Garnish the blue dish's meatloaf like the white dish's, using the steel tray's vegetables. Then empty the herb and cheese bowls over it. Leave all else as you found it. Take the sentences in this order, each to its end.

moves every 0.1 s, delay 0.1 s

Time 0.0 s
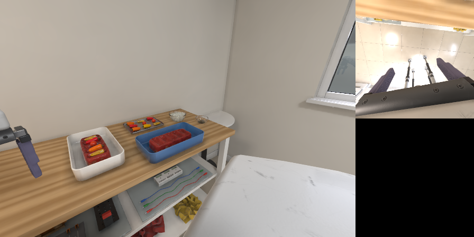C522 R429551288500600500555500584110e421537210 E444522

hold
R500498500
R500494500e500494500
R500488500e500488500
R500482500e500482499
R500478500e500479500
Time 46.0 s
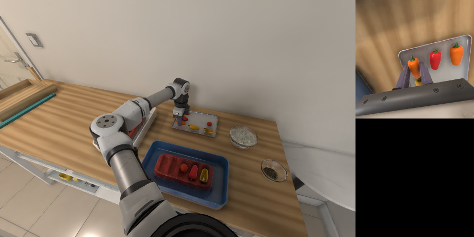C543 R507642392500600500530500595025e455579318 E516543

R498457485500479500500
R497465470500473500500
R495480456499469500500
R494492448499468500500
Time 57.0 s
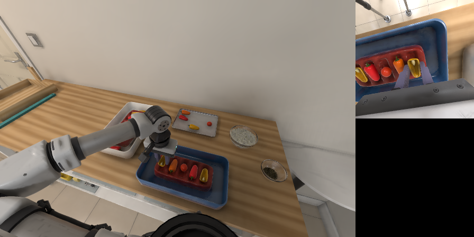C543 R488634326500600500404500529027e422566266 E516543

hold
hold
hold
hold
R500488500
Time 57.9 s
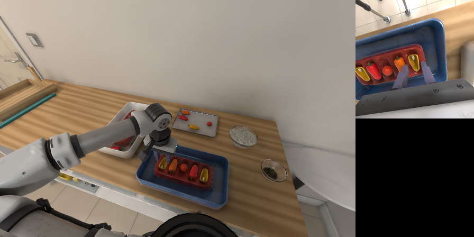C543 R489629327499600500406499535033e422564266 E516543

R509491529500536500507
R511499534500537500500
R510501535500537500503
R510501535500538500500
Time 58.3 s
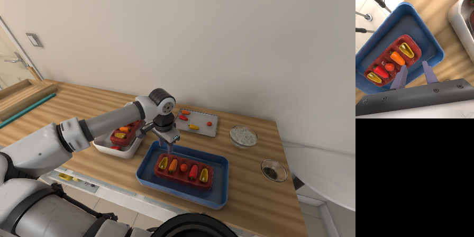C543 R492624337500600500433499574040e425564276 E516543

R510500534500538500503
R511500534500538500500
R511500535501537500504
R511500535501537500500
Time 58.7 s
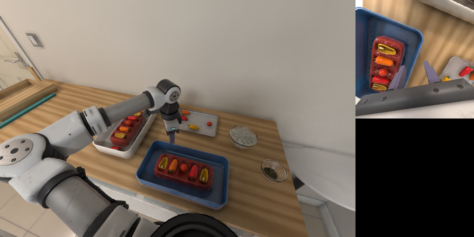C543 R496624351500600500479500598046e431567289 E516543

R510500535501537500503
R510500535500538500500
R510500534500538500503
R511500534500537500500
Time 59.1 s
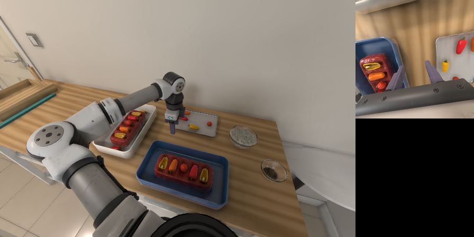C543 R499624363500600500524500597053e438570300 E516543

R511500535501537500503
R511499535501537500500
R510499535501538500503
R510499534501538500500
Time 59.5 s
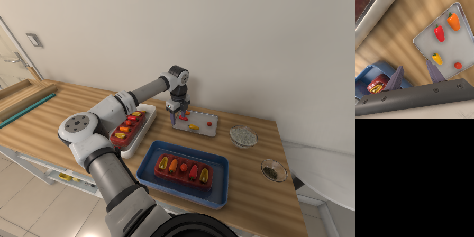C543 R504624379500600500573500568059e446571310 E516543

R511500535501538500503
R511500535501537500500
R511501535500537500500
R510504532501537500500
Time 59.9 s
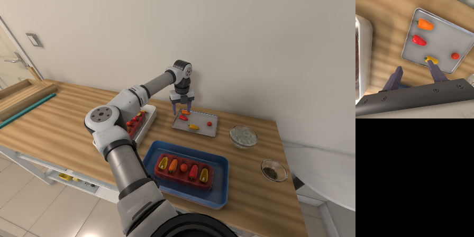C543 R508624393500600500597500522065e457572319 E516543

R509510528501537500500
R505517519501531500500
R503522511501524501503
R501518504501513501500
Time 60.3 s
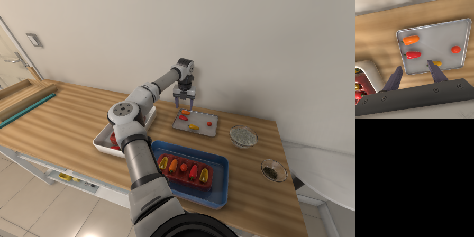C543 R512627404500600500597500474065e467575325 E516543

R500510501500505500500
R499503500
hold
R500501500
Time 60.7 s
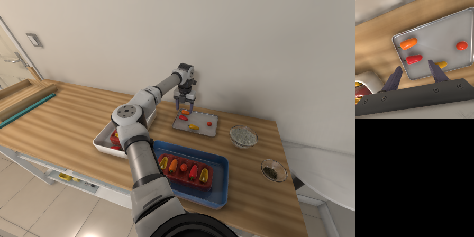C543 R512632405500600500593500463068e468577326 E516543

hold
hold
hold
R500511499
R499522499
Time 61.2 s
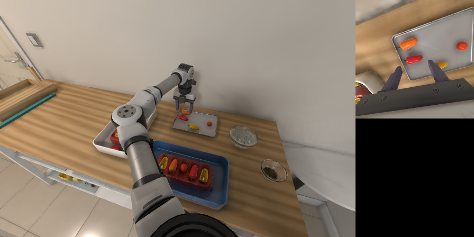C543 R512633405500600500593500463068e468577326 E516543

R499529499
R499528500500500499497
R500525500
R500521500
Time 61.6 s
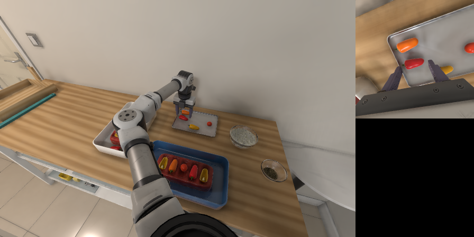C543 R512642404500600500593500463068e468582326 E516543

R500512500500500500497
hold
R500500500500500500497
hold
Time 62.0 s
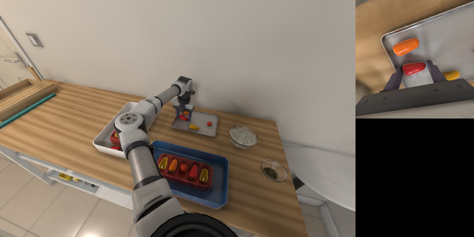C543 R512648404500600500593500463062e468585326 E516543

R500500500500500500497
hold
R500500500500500500497
hold
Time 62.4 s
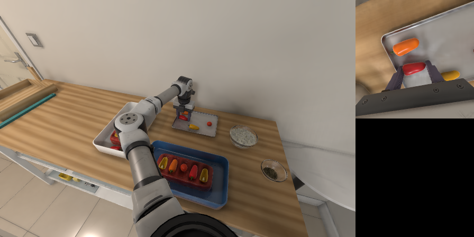C543 R512648404500600500593500463056e468585326 E516543

hold
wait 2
R500498500
R500494500501501501500
R500484500
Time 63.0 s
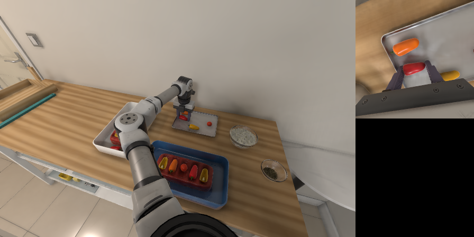C543 R512648404500600500593500463054e468585326 E516543

R500474499500499500500
R500462499500494500500
R499455497500488500500
R493456486500480500500
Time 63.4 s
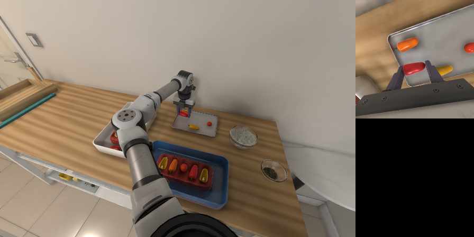C543 R512638404500600501594500465054e467580325 E516543

R486465474499474500500e474485483
R479480461499471500500e462493475
R476493453499470500500
R474500449500470500500
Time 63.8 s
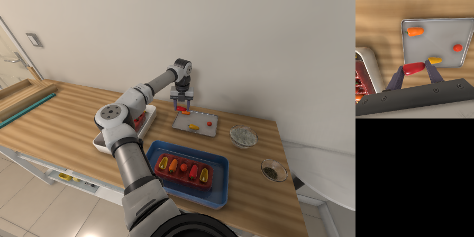C543 R508624397500600501600501491054e458573320 E516543

R474501448500470500500
R473501448499469499500
R473501448499469499500
R474501448499469499500
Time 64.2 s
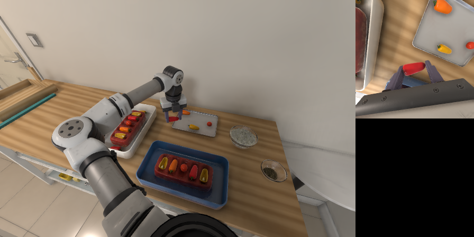C543 R497624375499600501593500538054e441573304 E516543

R474501449499470500500
R474501449499470500500
R474501449499470500500
R474501449499469499500e479502447
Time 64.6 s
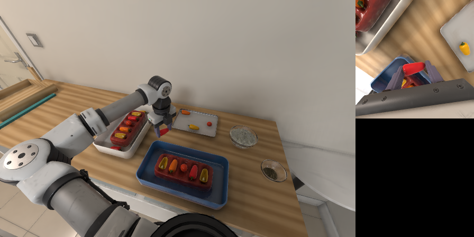C543 R486624354499600501569500572054e428572285 E516543

R475501451499470499500e482503446
R480505459499475500500
R486509471500481500500
R492510485500489500500
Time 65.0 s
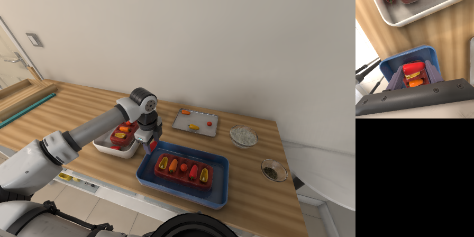C543 R477624336500600501535500594054e421572265 E516543

R497507495
R500504500
R500503500499500500500
R500501500
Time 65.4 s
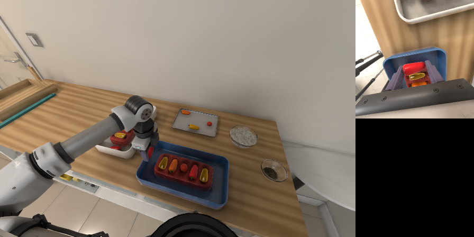C543 R475627332500600501526499597054e420573260 E516543

hold
hold
hold
R500510499
R500520499
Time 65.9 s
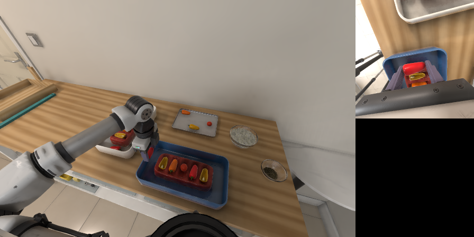C543 R475628332500600500526500597054e420573260 E516543

R500527499
R500528499
R500529499
R500527500
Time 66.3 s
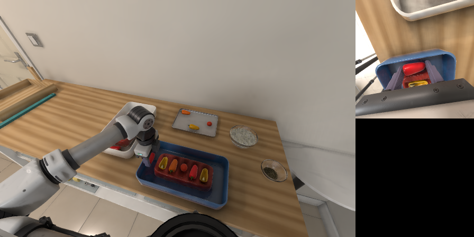C543 R474639331500600500526500597054e419578260 E516543

R500522501
R500516500500500500511
R500509500
hold
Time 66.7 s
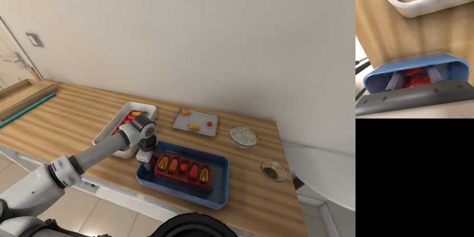C543 R474647331499600500526500597054e419582260 E516543

hold
hold
hold
R500488500501500499500
R500475500501501499500
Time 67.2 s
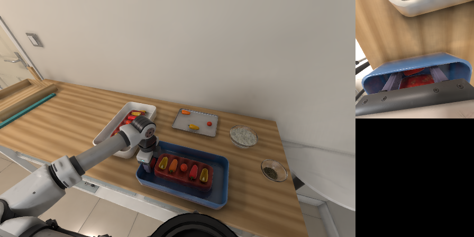C543 R474647331500600500526500597065e419582260 E516543

R500462500500505500500e500483499
R501456501500511500500e502480503
R508456509500519500500e504480514
R517462519500524500500e508483530
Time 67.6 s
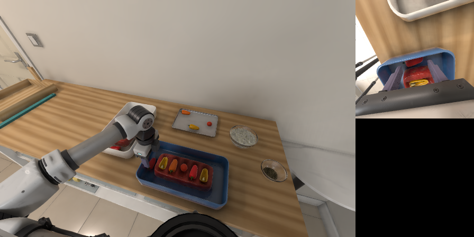C543 R475634331500600501532499595065e419577260 E516543

R529477530500528500500
R535491537500529500500
R538499540500530500500
R539500541500530500500
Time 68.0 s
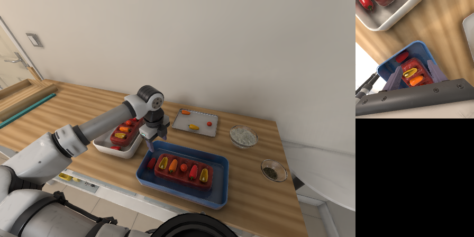C543 R485623342501600500564499577065e424572275 E516543

R539500541501530500500
R539500542501529500500
R539500541501529500500
R539500541501529500503
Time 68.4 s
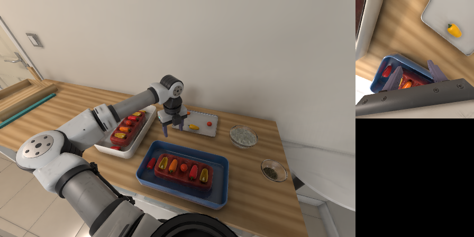C543 R500623359500600500590500544065e435572297 E516543

R538500541501529500500
R538500542501529500500
R537504540501530500500
R534510536501529500500
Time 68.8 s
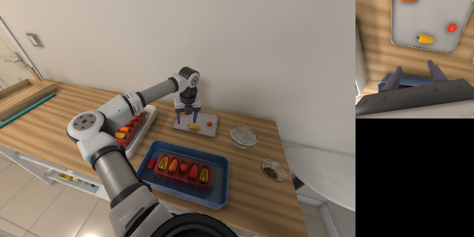C543 R516623375500600500600500505066e450573314 E516543

R523519524501522500500
R511523513501515500500
R502519504
R500510501501503500500
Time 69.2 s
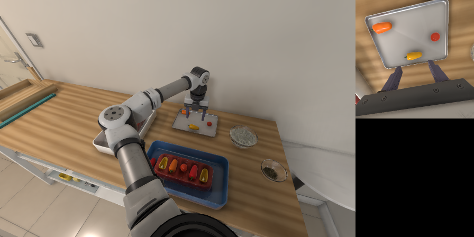C543 R526630385500600500596500473068e461576322 E516543

R500504500
hold
hold
hold
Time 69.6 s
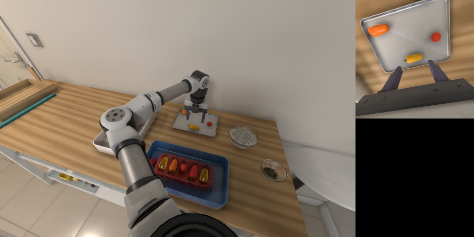C543 R526633386500600501595500470068e462577322 E516543

R500512500499499500500
R500523500
R501530500499499500500
R501528500500499500497
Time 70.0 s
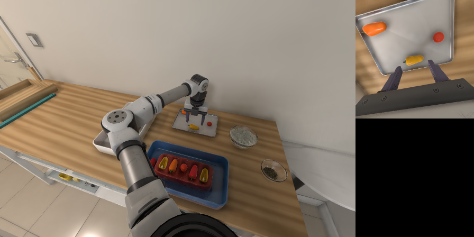C543 R526638386500600500596500471068e462580322 E516543

R500524500
R499521500
R500512501500500500497
R500505500
